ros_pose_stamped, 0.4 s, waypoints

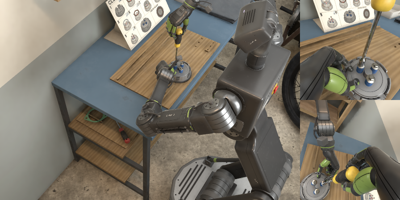R 440 -212 276, 1 -1 -100, 41 91 -1, 28, tips 14 24 125, 21 68 126, 4 66 126, -13 65 122, -27 68 110. L 441 -182 56, -21 -61 -76, -94 33 -1, 10, tips 19 -28 124, 17 -63 125, 7 -44 73, -10 -41 65, -21 -39 59. Base. Camera -167 980 1434, 34 -53 -78, -84 -55 1
right_pose: {position: {x: 0.4402, y: -0.2119, z: 0.2763}, orientation: {x: 0.212, y: 0.977, z: -0.004, w: 0.004}}
right_gripper: {position: 0.0282}
right_thumb: {thumb_x: 0.0140, thumb_y: 0.0239, thumb_z: 0.1251}
right_index: {index_x: 0.0208, index_y: 0.0680, index_z: 0.1259}
right_middle: {middle_x: 0.0038, middle_y: 0.0662, middle_z: 0.1263}
right_ring: {ring_x: -0.0128, ring_y: 0.0653, ring_z: 0.1220}
right_little: {little_x: -0.0274, little_y: 0.0684, little_z: 0.1096}
left_pose: {position: {x: 0.4413, y: -0.1824, z: 0.0564}, orientation: {x: 0.541, y: -0.766, z: 0.202, w: 0.281}}
left_gripper: {position: 0.0102}
left_thumb: {thumb_x: 0.0187, thumb_y: -0.0280, thumb_z: 0.1243}
left_index: {index_x: 0.0169, index_y: -0.0628, index_z: 0.1245}
left_middle: {middle_x: 0.0066, middle_y: -0.0437, middle_z: 0.0725}
left_ring: {ring_x: -0.0095, ring_y: -0.0407, ring_z: 0.0651}
left_little: {little_x: -0.0212, little_y: -0.0395, little_z: 0.0586}
base: {forward: 0.0000, left: 0.0000, turn_left: 0.000}

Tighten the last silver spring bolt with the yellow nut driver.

right_pose: {position: {x: 0.4411, y: -0.2111, z: 0.2762}, orientation: {x: 0.526, y: 0.850, z: 0.002, w: 0.007}}
right_gripper: {position: 0.0101}
right_thumb: {thumb_x: 0.0163, thumb_y: 0.0420, thumb_z: 0.1197}
right_index: {index_x: 0.0207, index_y: 0.0597, index_z: 0.1234}
right_middle: {middle_x: 0.0038, middle_y: 0.0639, middle_z: 0.1242}
right_ring: {ring_x: -0.0128, ring_y: 0.0621, ring_z: 0.1221}
right_little: {little_x: -0.0274, little_y: 0.0645, little_z: 0.1095}
left_pose: {position: {x: 0.4408, y: -0.1799, z: 0.0463}, orientation: {x: 0.546, y: -0.766, z: 0.194, w: 0.279}}
left_gripper: {position: 0.0130}
left_thumb: {thumb_x: 0.0156, thumb_y: -0.0271, thumb_z: 0.1244}
left_index: {index_x: 0.0155, index_y: -0.0663, index_z: 0.1255}
left_middle: {middle_x: 0.0066, middle_y: -0.0437, middle_z: 0.0723}
left_ring: {ring_x: -0.0096, ring_y: -0.0408, ring_z: 0.0643}
left_little: {little_x: -0.0213, little_y: -0.0394, little_z: 0.0583}
base: {forward: -0.0001, left: -0.0001, turn_left: 0.000}
